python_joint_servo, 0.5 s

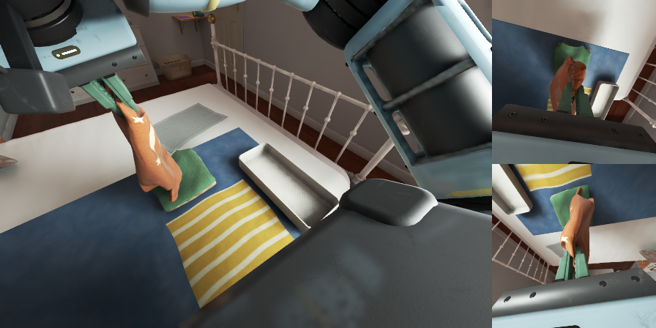R joints 151 11 -83 96 -88 103 -102, 490 -6 1107, 46 -9 -88, -7 99 -14, 7. L joints 149 3 -92 50 -66 99 55, 595 5 1106, 5 -14 -99, 8 -99 14, 9. Torso joints 334. Base. Head -31 49. Camera 205 -43 1231, 56 -34 -75, -52 -85 0
right.servo_j([2.633, 0.190, -1.441, 1.678, -1.540, 1.796, -1.777])
right.gripper.move(0.007)
left.servo_j([2.593, 0.055, -1.602, 0.880, -1.150, 1.720, 0.964])
left.gripper.move(0.009)
torso.move(0.334)
base.move(0.000, 0.000, 0.000)
head.move(-0.550, 0.850)

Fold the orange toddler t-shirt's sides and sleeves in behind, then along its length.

right.servo_j([2.633, 0.188, -1.440, 1.677, -1.539, 1.797, -1.776])
right.gripper.move(0.004)
left.servo_j([2.594, 0.058, -1.602, 0.883, -1.150, 1.720, 0.964])
left.gripper.move(0.006)
base.move(-0.005, 0.051, -0.002)
head.move(-0.547, 0.849)
